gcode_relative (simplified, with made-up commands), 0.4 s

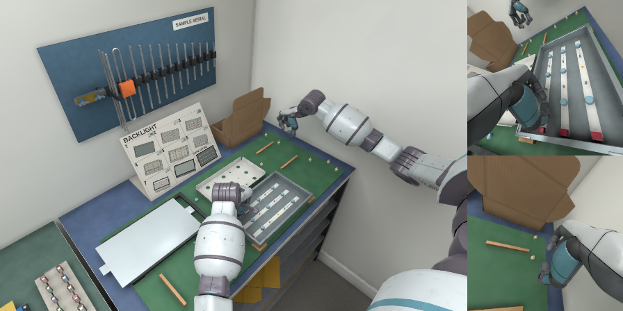R 771 -560 950, 0 0 -100, 94 -34 0, 16, tips 24 33 133, 26 83 135, 9 54 93. L 626 -93 867, 0 -1 -100, -41 91 -1, 1, tips 25 -41 134, 28 -71 136, 9 -56 79. Base. Camera 162 448 1783, 52 -54 -65, -71 -70 1

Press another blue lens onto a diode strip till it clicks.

T1 G91 G1 X0.0 Y0.0 Z0.0 A0.0 B0.0 C0.0 S16.2
T2 G91 G1 X0.1 Y-0.3 Z-11.3 A0.0 B0.0 C0.0 S0.0
T2 M100 (thumb) 1.0 -4.0 -3.0
T2 M100 (index) 1.1 3.0 -2.0
T2 M100 (middle) 0.0 -0.5 -1.1
